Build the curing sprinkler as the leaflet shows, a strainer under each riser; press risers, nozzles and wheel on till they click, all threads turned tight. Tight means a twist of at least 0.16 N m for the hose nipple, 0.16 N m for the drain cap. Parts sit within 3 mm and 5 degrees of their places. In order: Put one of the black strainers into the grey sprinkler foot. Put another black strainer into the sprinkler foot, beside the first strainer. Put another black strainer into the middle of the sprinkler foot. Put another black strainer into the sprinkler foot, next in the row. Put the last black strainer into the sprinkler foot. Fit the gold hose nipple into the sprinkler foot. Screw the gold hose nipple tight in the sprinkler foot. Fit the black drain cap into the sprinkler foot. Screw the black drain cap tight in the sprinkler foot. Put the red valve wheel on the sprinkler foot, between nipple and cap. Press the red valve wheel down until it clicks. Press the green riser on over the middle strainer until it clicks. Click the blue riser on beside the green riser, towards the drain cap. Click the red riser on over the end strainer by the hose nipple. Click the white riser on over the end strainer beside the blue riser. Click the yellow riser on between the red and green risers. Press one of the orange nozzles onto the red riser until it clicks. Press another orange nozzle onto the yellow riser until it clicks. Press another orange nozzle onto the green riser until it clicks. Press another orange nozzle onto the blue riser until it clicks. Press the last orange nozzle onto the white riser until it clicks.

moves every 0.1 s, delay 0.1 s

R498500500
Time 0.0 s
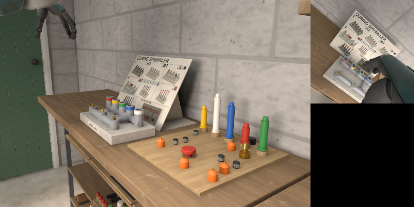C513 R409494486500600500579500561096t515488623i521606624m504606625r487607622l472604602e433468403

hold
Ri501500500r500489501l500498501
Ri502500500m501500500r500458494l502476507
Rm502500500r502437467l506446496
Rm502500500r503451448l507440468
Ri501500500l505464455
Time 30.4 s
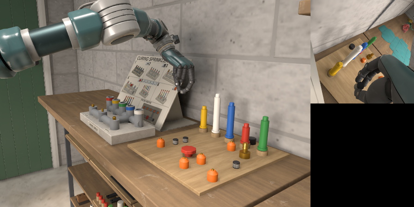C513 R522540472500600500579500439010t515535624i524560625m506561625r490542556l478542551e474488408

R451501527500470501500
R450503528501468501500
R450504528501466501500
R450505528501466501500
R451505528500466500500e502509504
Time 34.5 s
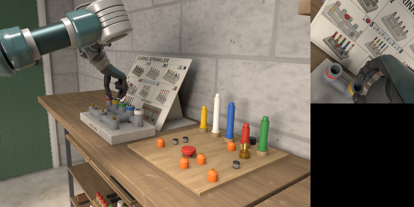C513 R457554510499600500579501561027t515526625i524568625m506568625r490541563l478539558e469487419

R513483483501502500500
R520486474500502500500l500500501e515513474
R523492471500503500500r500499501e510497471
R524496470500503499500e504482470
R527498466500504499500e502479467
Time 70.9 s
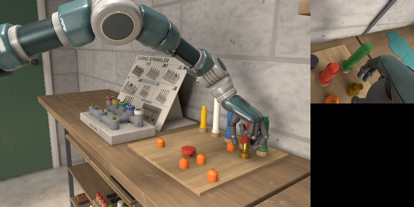C513 R562571420500600500589501454039t515520624i524574625m507574626r490541566l479539560e478487384

R498508500
hold
hold
hold
Rt500506500i500494500m500494500
R498500500t500511500i500489500
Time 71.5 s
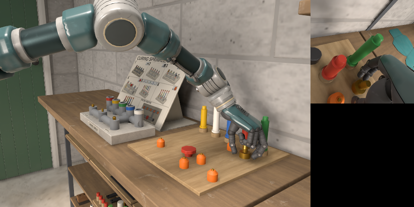C513 R562576420499600500589501454039t515520624i524574625m507574626r490541566l479539560e479490386

Rt500507500i500495500m500494499
Rt500504500i500495500m500494500
Rt500502499i499497499m500498499
Rt501506498i499495499m500497499r500500499l500500499
Rt501509498r500500497l500500497
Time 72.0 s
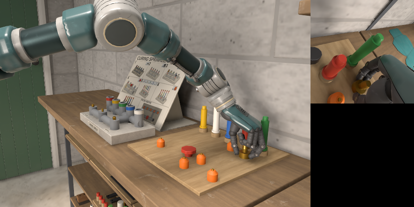C513 R562576420499600500589501454024t515527625i524566626m507566626r490541566l479539560e479490386

Ri500496499m500497499l501500497
R499496500r500500497
R499491500i499495499r500500497l501501498
R494483501500498500500l500500498
R485475503500495500500r500500497l500500498
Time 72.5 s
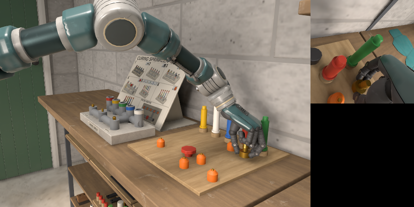C513 R562575421499600500589501454023t515528624i524566626m507566625r490540562l479539556e479489386

R473470506500491500500l500500498
R462471510501487500500t501509497i499494498m499496498r500501497l500501498e488471477
R454475515501484500500t501510497i499493498m499495498l500501498e486472477
R450480518500482500500t501511497e486476479
R449484521500480500500m500496499r499501499l500501499
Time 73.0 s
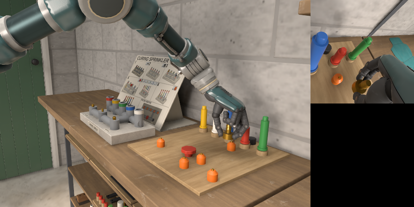C513 R548562425500600500595500470022t515528624i524565625m506565625r491541558l479540552e473475376

R449487523500478501500r499501499l500501499
R449488523500477501500
R449489525500475501500
R450491526501474501500
R450492527501473501500
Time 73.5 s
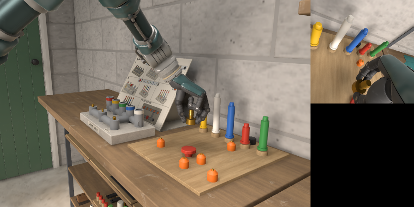C513 R525556434500600500600500504022t515528624i524565625m506565625r490542556l478541551e466465367

R451493528500472500500e498500490
R451493529500471500500
R452494530500470501500
R453494531501470501500
R453494532501471501500
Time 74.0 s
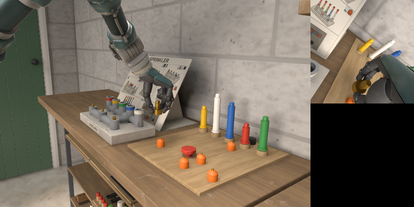C513 R500552448500600500586500550022t515528624i524565625m506565625r490542556l478541551e463463363

R453495533501471500500
R454496534500471500500
R456497535500471500500
R456498536500472501500
R457498536501473501500
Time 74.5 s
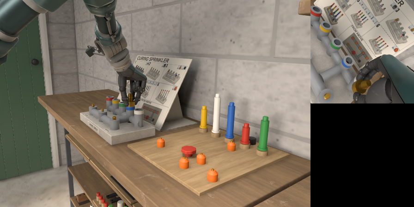C513 R477549464500600500550500587022t515528624i524565625m506565625r490542556l478541551e467466368

R457498537501474500500
R458498538501475500500
R459500539500477500500
R460501540500479500500
R461503541500481500500
